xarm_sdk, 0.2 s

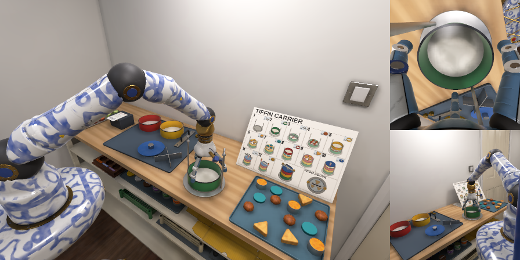R 610 -102 78, 1 -1 -100, -71 70 -1, 142, tips 0 -87 144, 75 43 144, -75 43 144. Base. Camera 162 -587 648, 55 67 -50, 78 -63 0
arm.set_servo_cartesian([610.2, -102.1, 77.9, -179.2, -0.1, -134.8])
arm.set_gripper_position(850)
arm.move_thumb(0.0, -86.7, 144.0)
arm.move_index(75.2, 43.3, 143.9)
arm.move_middle(-74.6, 43.0, 143.7)
base.move(0.0, 0.0, 0.0)

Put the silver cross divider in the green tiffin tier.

arm.set_servo_cartesian([610.3, -102.1, 94.7, -179.3, -0.2, -134.8])
arm.move_thumb(0.0, -86.8, 143.3)
arm.move_index(75.2, 43.2, 143.9)
arm.move_middle(-74.7, 43.1, 143.5)
